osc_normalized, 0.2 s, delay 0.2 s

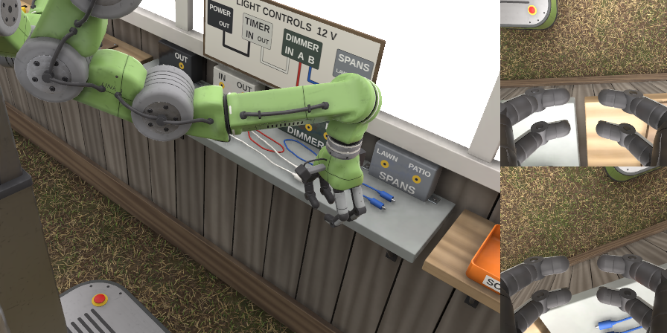R 353 -458 87, 0 0 -100, 30 95 0, 25, tips 18 -21 130, 18 21 130, -18 21 130, -18 -21 130. L 354 408 89, 0 1 -100, 0 100 1, 25, tips 18 21 131, 18 -21 131, -18 -21 131, -18 21 131. Base. Camera -314 -827 760, 60 52 -61, 69 -72 7

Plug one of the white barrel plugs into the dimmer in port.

[0.000, 0.000, 0.000, 0.000, 0.000, 0.000, 0.60, 0.000, 0.000, 0.000, 0.000, 0.000, 0.000, 0.000, 0.000, 0.000, 0.000, 0.000, 0.000, 0.000, 0.000, 0.000, 0.000, 0.000, 0.000, 0.59, 0.000, 0.000, 0.000, 0.000, 0.000, 0.000, 0.000, 0.000, 0.000, 0.000, 0.000, 0.000, 0.101, -0.073, 0.034]
